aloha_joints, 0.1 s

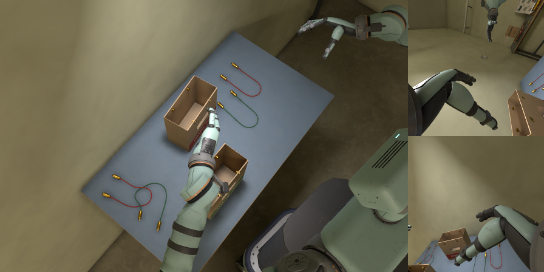R joints 30 82 11 121 -97 60 -123, 461 -233 409, 12 88 -46, 99 -12 3, 81, tips 13 -10 103, 18 89 104, 3 90 105. L joints 52 78 -22 128 83 -39 13, 492 144 360, 62 -34 -71, -28 75 -60, 81, tips 13 10 103, 18 -89 104, 3 -90 105. Torso joints 233. Base. Camera 186 440 1310, 28 -27 -92, -68 -73 0
[0.907, 1.355, -0.377, 2.240, 1.440, -0.673, 0.224, 1.00, 0.013, 0.010, 0.103, 0.018, -0.089, 0.104, 0.003, -0.090, 0.105, 0.521, 1.423, 0.190, 2.113, -1.689, 1.040, -2.147, 1.00, 0.013, -0.010, 0.103, 0.018, 0.089, 0.104, 0.003, 0.090, 0.105, 0.233, 0.000, 0.000, 0.000]

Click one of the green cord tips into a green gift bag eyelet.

[0.995, 1.361, -0.469, 2.230, 1.647, -0.790, 0.312, 1.00, 0.013, 0.010, 0.103, 0.018, -0.089, 0.104, 0.003, -0.089, 0.105, 0.524, 1.425, 0.194, 2.113, -1.686, 1.043, -2.146, 1.00, 0.013, -0.010, 0.103, 0.018, 0.089, 0.104, 0.003, 0.090, 0.105, 0.232, 0.000, 0.000, 0.000]
